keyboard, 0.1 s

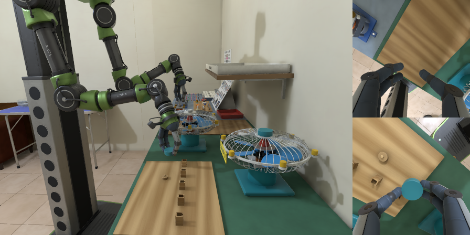R -34 330 766, 0 100 0, -59 0 81, 35, tips 0 -27 145, 12 26 147, -12 26 146. L 21 223 1306, 0 100 0, 45 0 -89, 32, tips 0 25 145, 12 -24 146, -12 -24 146. Base. Camera 407, -1 25 97, 100 3 0

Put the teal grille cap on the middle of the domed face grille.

R> d4 r23 w11 x15 index 0 -1 -1 middle 0 -1 0
